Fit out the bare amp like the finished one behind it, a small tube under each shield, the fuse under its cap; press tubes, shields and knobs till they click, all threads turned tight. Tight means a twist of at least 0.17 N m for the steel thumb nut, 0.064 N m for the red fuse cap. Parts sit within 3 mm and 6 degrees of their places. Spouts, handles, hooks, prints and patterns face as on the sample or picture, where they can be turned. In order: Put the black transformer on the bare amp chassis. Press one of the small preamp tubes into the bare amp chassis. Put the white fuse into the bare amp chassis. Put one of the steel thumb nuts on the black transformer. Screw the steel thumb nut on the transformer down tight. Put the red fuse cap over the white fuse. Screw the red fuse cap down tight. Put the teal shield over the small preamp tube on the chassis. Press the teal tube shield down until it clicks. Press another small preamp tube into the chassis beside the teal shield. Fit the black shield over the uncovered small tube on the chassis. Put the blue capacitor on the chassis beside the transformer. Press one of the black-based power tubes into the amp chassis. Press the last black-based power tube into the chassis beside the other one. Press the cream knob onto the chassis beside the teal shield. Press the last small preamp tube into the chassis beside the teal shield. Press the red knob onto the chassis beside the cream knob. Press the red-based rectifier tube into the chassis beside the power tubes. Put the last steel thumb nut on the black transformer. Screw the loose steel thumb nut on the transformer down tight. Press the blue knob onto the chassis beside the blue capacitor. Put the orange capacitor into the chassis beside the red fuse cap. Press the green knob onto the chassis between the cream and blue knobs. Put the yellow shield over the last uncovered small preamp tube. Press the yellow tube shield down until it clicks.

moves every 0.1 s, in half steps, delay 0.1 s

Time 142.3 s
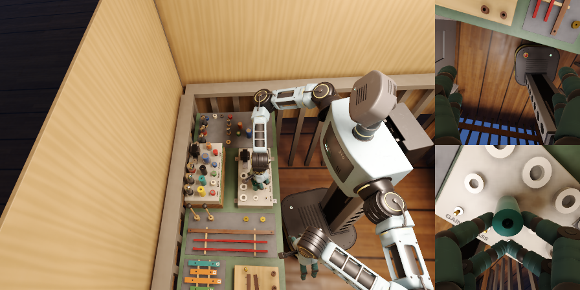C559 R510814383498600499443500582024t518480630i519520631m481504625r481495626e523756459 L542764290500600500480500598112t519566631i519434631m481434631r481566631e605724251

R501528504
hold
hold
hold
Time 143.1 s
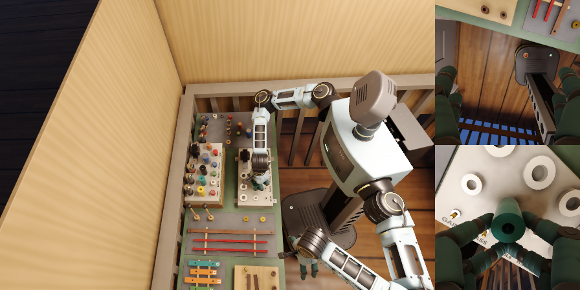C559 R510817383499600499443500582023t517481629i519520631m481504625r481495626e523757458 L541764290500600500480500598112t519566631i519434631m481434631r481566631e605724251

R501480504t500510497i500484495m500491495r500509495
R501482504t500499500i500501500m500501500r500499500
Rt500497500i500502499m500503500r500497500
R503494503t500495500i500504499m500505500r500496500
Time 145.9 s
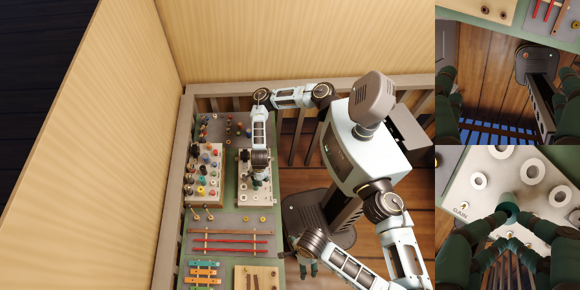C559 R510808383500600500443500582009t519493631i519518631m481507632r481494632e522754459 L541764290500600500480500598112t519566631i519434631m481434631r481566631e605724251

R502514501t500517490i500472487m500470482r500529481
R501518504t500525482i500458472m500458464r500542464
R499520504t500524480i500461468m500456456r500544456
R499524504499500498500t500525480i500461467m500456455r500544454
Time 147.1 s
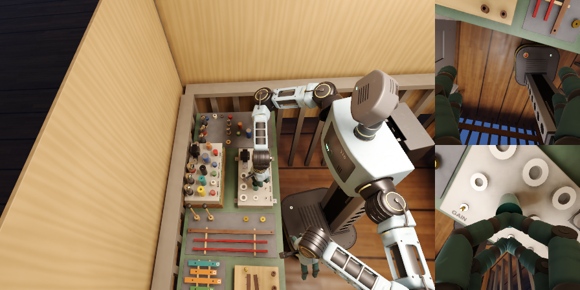C559 R511810382498600499442500582000t519499627i519508626m481504631r481496631e522755459 L542764290500600500480500598112t519566631i519434631m481434631r481566631e605724251

Ri500463471
Rt500525481
Ri500463470
R499498502
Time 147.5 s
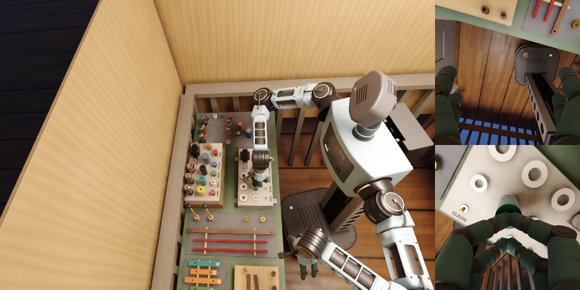C559 R510810382497600498442500582000t519499627i519508627m481504631r481496631e522755459 L541764290500600500480500598112t519566631i519434631m481434631r481566631e605724251

R499486502
R495476510t500522485i500466475m500459462r500541461
R493468525t500506496i500482490m500478483r500522483
R488472556t500485503i500505502m500507498r500493498
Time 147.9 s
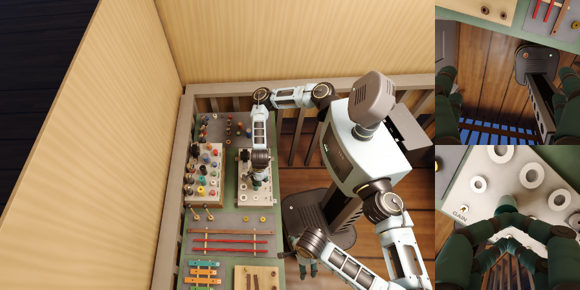C559 R509807384498600498443500582000t519499627i519509627m481505631r481495631e522753460 L541764290500600500480500598112t519566631i519434631m481434631r481566631e605724251

R475484596501500498500t500478504i500515504m500519500r500481500
R462498631
R454506652 L501500504
R453508661501500498500
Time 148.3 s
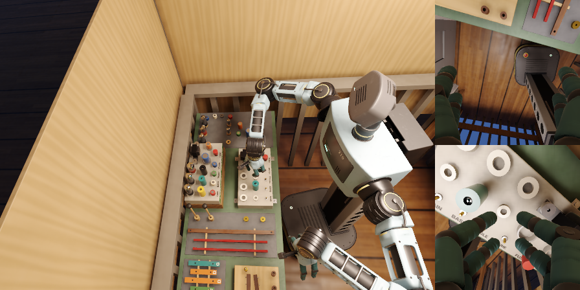C559 R504806401499600498443501582027t519478631i519521631m481521631r481479631e529748475 L541764290500600500480500598112t519566631i519434631m481434631r481566631e605724251

R452508665503500497500
R452506665t500499500i500501500
R454506665
R452506665
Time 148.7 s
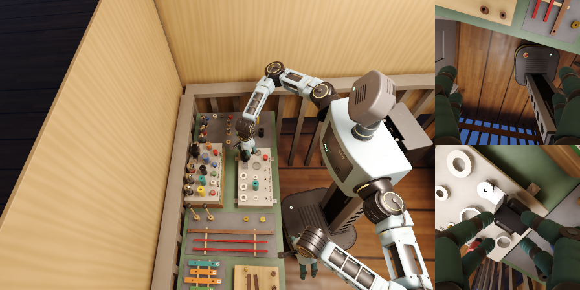C559 R496807428501600499443501582030t519477631i519523631m481523631r481476631e541741490 L541764290500600500480500598112t519566631i519434631m481434631r481566631e605724251

R452506665
R452508665
R452508665
R452506665
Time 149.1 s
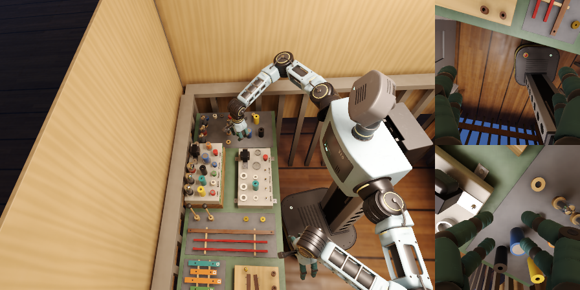C559 R488808456501600499443501582031t519476631i519523631m481523631r481476631e550736496 L541764290500600500480500598112t519566631i519434631m481434631r481566631e605724251

R452506665
R457514655
R462526637
R473538602
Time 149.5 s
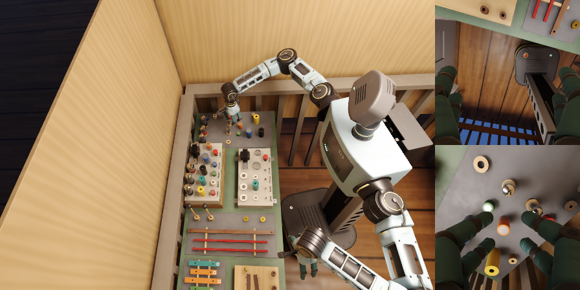C559 R480810481501600499443502582031t519476631i519523631m481523631r481476631e552735497 L541764290500600500480500598112t519566631i519434631m481434631r481566631e605724251

R485548559
R495544525
R499528504
hold
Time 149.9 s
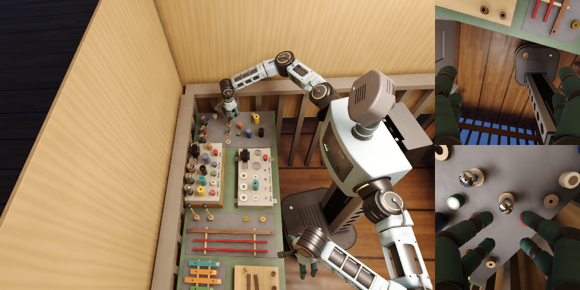C559 R478817489501600499443501582031t519476631i519523631m481523631r481476631e550737496 L541764290500600500480500598112t519566631i519434631m481434631r481566631e605724251

hold
hold
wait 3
R503498497
hold
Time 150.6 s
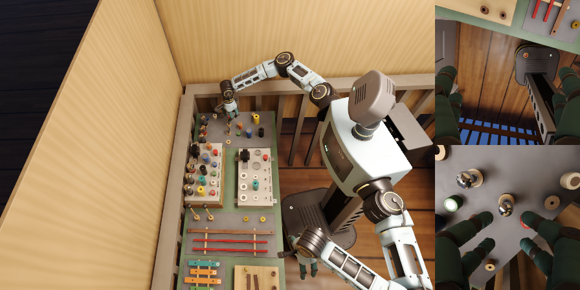C559 R478818489500600500443501582031t519476631i519523631m481523631r481476631e550737496 L541764290500600500480500598112t519566631i519434631m481434631r481566631e605724251

hold
hold
R504516499
R506532498502502499500
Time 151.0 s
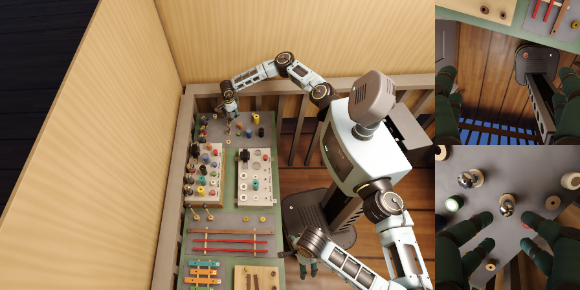C559 R478818489500600500443501582031t519476631i519523631m481523631r481476631e550738496 L541764290500600500480500598112t519566631i519434631m481434631r481566631e605724251

R506546498
R504548499t500505500i500495500m500495500r500505500
R504536499501500502500
R502520501t500505500i500495500r500505500
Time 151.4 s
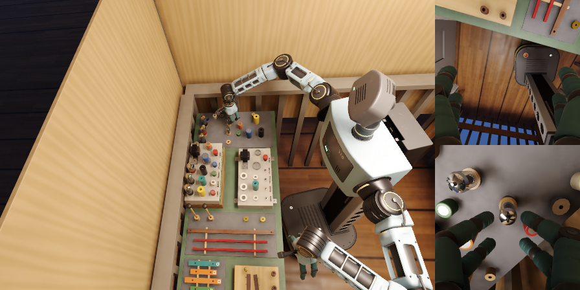C559 R478826489501600500443500582024t519480631i519521631m481521631r481479631e548740494 L541764290500600500480500598112t519566631i519434631m481434631r481566631e605724251

R502508499t500505500i500494500m500495500r500505500
Rt500504500m500495500r500505500
Rt500503499i500494498m500495498r500506498
Rt500506497i500488495m500490496r500510496
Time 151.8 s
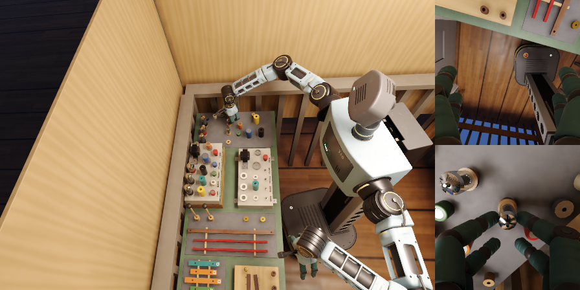C559 R478827489500600500443500582018t519483631i519517632m481515631r481485631e548741494 L541764290500600500480500598112t519566631i519434631m481434631r481566631e605724251

R502498499t500510496i500483493m500486494r500514494
R502492499
R502476499t500511497r500508497
R502456499
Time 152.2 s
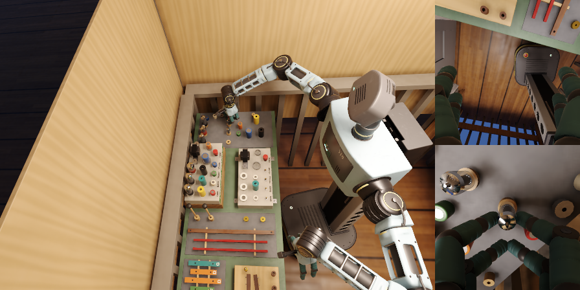C559 R478826489500600501443500582015t519484630i519516631m481506627r481494627e548741494 L541764290500600500480500598112t519566631i519434631m481434631r481566631e605724251

R503424497
R504398493
R513386469
R522388443
